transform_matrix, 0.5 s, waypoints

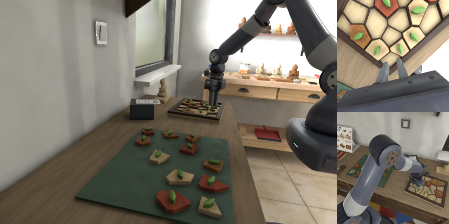R 464 -251 79, 0 0 -100, -54 -84 0, 24. Base. Camera 424 788 344, 24 -92 -30, -96 -26 5
matrix: 0.840 -0.543 0.001 0.464 -0.543 -0.840 -0.003 -0.251 0.003 0.002 -1.000 0.079; gripper: 0.024
base: 0.000 0.000 0.000

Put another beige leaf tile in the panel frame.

matrix: 0.992 -0.125 -0.004 0.450 -0.124 -0.992 0.003 -0.049 -0.004 -0.003 -1.000 0.085
